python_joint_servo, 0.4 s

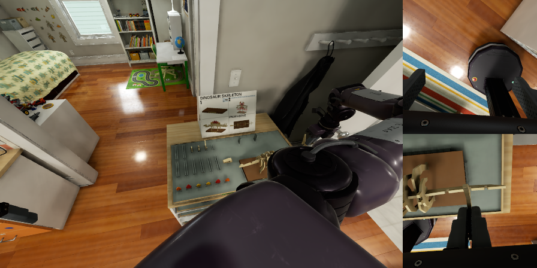R joints 67 114 -100 63 -66 23 72, 84 -760 1037, 0 1 -100, -49 -87 -1, 4. L joints 146 53 -135 117 -80 29 144, 420 275 1220, 0 0 -100, 0 -100 0, 110. Torso joints 878. Base. Head -40 48. Camera 113 -53 1588, 51 -43 -74, -64 -77 0
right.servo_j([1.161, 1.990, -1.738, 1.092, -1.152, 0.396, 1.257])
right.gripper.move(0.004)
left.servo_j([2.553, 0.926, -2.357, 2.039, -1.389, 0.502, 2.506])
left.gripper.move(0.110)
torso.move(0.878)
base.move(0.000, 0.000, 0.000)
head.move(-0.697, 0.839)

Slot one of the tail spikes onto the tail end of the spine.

right.servo_j([1.259, 1.873, -2.081, 0.924, -0.924, 0.533, 1.293])
right.gripper.move(0.000)
left.servo_j([2.554, 0.928, -2.359, 2.039, -1.390, 0.501, 2.504])
head.move(-0.696, 0.839)
